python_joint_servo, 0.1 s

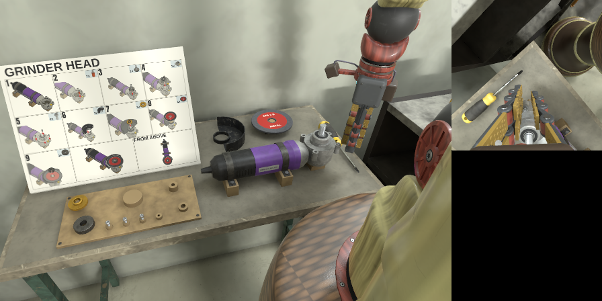R joints 34 4 42 111 1 22 104, 372 -228 899, 1 0 -100, -67 74 -1, 16. Torso joints 262. Camera -32 256 1345, 71 -29 -64, -39 -92 -2
arm.servo_j([0.592, 0.069, 0.729, 1.944, 0.010, 0.385, 1.808])
arm.gripper.move(0.016)
torso.move(0.262)

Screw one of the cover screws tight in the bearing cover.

arm.servo_j([0.557, 0.101, 0.714, 1.903, 0.000, 0.417, 1.851])
arm.gripper.move(0.015)
